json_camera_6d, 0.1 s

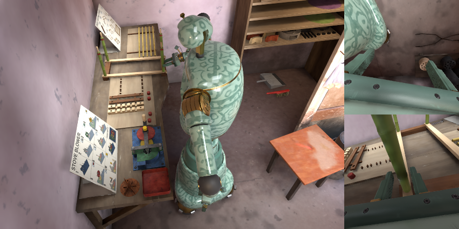R -59 -383 1887, -93 29 23, -6 -73 68, 36. L 188 486 1429, -1 64 77, -20 75 -63, 110. Base. Camera 2020, -4 -68 -73
{"right": {"position": [-0.059, -0.383, 1.887], "rotation": [-0.368, -0.621, -0.693, -0.058, -0.728, 0.683], "gripper": 0.036}, "left": {"position": [0.188, 0.486, 1.429], "rotation": [0.980, 0.159, -0.119, -0.198, 0.749, -0.632], "gripper": 0.110}, "base": [0.000, 0.000, 0.000]}

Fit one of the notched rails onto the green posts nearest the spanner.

{"right": {"position": [-0.048, -0.387, 1.885], "rotation": [-0.368, -0.621, -0.692, -0.058, -0.728, 0.683], "gripper": 0.036}, "left": {"position": [0.188, 0.486, 1.429], "rotation": [0.980, 0.159, -0.120, -0.199, 0.749, -0.632], "gripper": 0.110}, "base": [0.000, 0.000, 0.000]}
